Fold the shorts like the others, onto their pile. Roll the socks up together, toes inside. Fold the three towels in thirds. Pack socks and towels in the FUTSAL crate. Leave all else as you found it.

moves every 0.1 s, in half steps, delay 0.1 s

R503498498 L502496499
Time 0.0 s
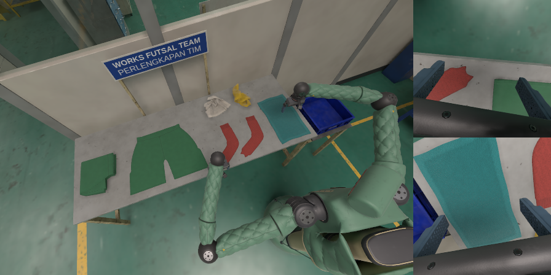C562 R630781449500600500402500481110e754741425 L495796343500600500402500481110e479786227

R503494498 L502494499
R502486499e490494503 L503486498e498486507
R502476499e490484503 L503476498e497474505
R503468498e490474503 L503468498e497464505
R503460498e490470503 L503460498e496460508
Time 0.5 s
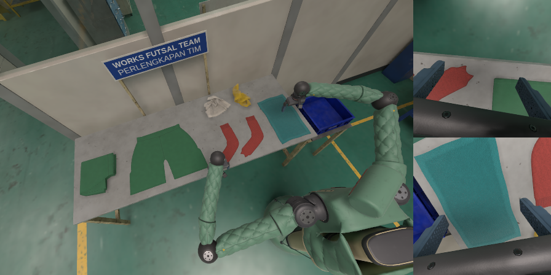C562 R630778449500600500402500481110e754737425 L495793343500600500402500481110e479782227

R502452499e490464503 L502452499e496458511
R502450499e488462504 L502448499e496454511
R503448498e490458503 L503448500e496450508
R503454498e490460503 L504452499e498450507
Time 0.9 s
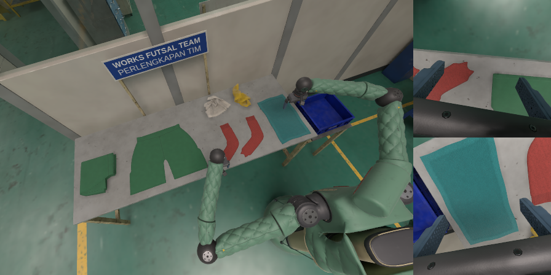C562 R630769449500600500402500481110e754728425 L495783343500600500402500481110e478773227

R503452498e490458503 L503452498e498450507
R503454498e490460503 L502452499e497450505
R503452498e490462503 L502452499e496452508
R502456499e490464503 L503456498e498454507
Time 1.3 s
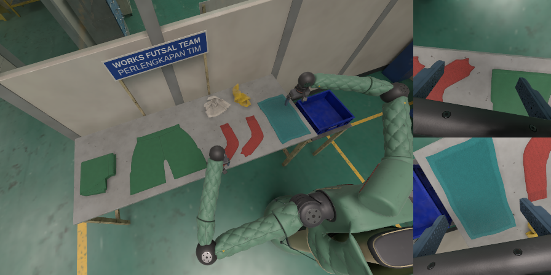C562 R630759449500600500402500481110e754718425 L495774343500600500402500481110e478764227

R502456499e488462504 L503454498e498452507
R503452498e490460503 L503452498e498450507
R503454498e490462503 L503454498e498452507
R504454499e490462503 L503454498e496452508
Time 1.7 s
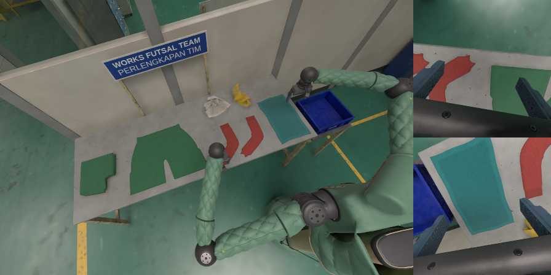C562 R630750449500600500402500481110e754709425 L495764343500600500402500481110e478755227

R503458498e488464504 L502456499e496454508
R503456498e488462504 L502454499e496450508
R502454499e488460504 L503452498e498450507
R502452499e488460504 L503452498e498448507
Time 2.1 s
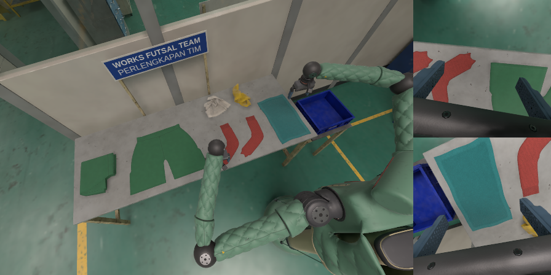C562 R630741449500600500402500481110e754700425 L495755343500600500402500481110e478746227

R503452498e488458504 L503452498e496448508
R503452498e490458503 L503450498e496448508
R503454498e490462503 L504454499e496452508
R503452498e488462504 L503452500e496450508
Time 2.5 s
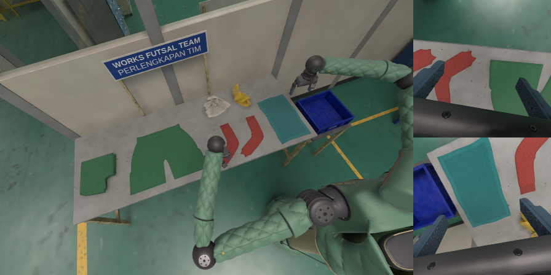C562 R630731449500600500402500481110e754691425 L495746343500600500402500481110e479736227

R503452498e488460504 L502450499e496448508
R503454498e488460504 L503452498e497448505
R503460498e488462504 L503460498e498450504
R504470499e488470504 L503470498e498458504
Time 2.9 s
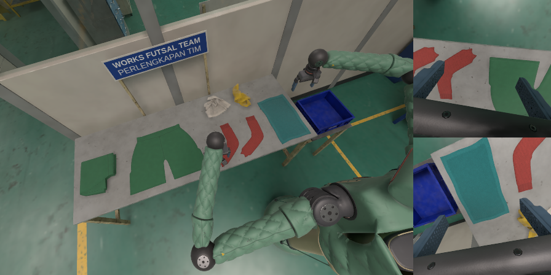C562 R630722449500600500402500481110e754681425 L495736343500600500402500481110e479727227

R504478499e488482504 L503478498e497470505
Re490496503 L503488498
hold
R502496499
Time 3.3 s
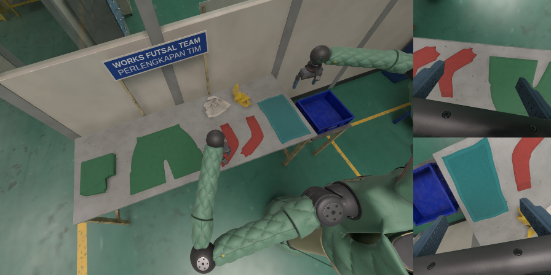C562 R631719449500600500402500481110e754679425 L495734343500600500402500481110e479724226

hold
hold
hold
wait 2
L503496500
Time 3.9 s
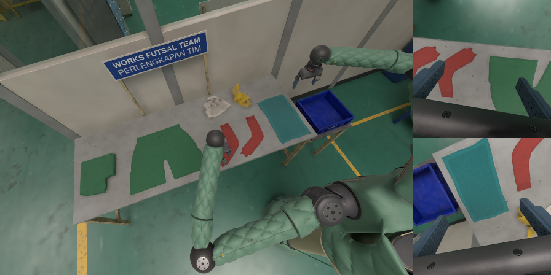C562 R630719449500600500402500481110e754678425 L495733343500600500402500481110e479724226

L504498502
hold
R503496498 L506496501
L506496501502502499500
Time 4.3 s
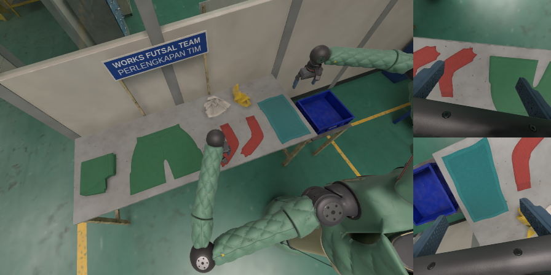C562 R630719449500600500402500481110e754678425 L495734344500600500402500481110e479723227

L507498502e496502514
L505498503e494506515
L507498505e493500521
L507500505e494498515
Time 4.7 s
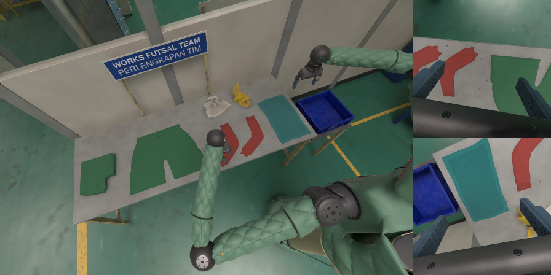C562 R630719449500600500402500481110e754679425 L496734345501600500402501482110e478725228

L508500507502502499500e495496517
L508498507e494498515
L509498505e494500518
L509498505502500499500e494500515
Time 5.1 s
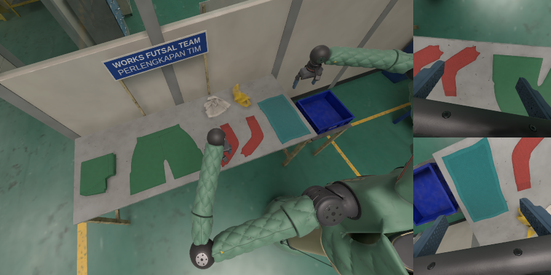C562 R630719449500600500402500481110e754679425 L497735347502600501402502483110e478726230

L509498508502502499500e494500518
L509500508500502497500e493498521
L510498510500502497500e493496521
L510500510502502499500e494498518
